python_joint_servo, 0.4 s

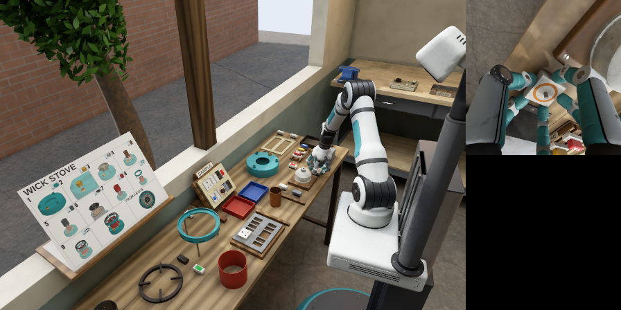R joints 66 40 102 12 34 -49, 314 -496 28, 14 -2 -99, 88 -45 13, 44, tips 0 -30 146, 31 -10 147, 17 24 146, -18 24 146, -29 -9 146. Torso joints 664. Base. Camera 134 960 1056, 35 -76 -54, -92 -39 -5
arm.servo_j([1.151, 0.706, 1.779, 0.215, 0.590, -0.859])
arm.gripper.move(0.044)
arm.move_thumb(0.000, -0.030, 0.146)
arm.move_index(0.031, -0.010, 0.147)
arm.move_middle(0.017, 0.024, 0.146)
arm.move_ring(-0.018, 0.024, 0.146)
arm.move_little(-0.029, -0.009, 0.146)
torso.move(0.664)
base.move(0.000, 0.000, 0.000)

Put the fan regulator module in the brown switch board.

arm.servo_j([1.149, 0.680, 1.783, 0.208, 0.611, -0.850])
arm.gripper.move(0.028)
arm.move_thumb(0.000, -0.025, 0.143)
arm.move_index(0.018, -0.006, 0.142)
arm.move_middle(0.012, 0.017, 0.142)
arm.move_ring(-0.012, 0.016, 0.142)
arm.move_little(-0.019, -0.006, 0.142)
